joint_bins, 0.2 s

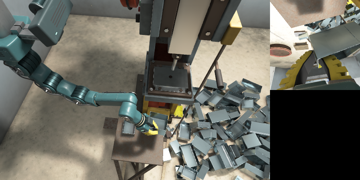R joints 11 32 23 60 5 -76 -10, 638 -161 210, 63 -4 -77, 1 100 -4, 0. Torso joints 56. Camera 557 -499 1109, -5 54 -84, 99 10 1

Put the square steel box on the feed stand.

137 116 122 129 137 144 118 1 128
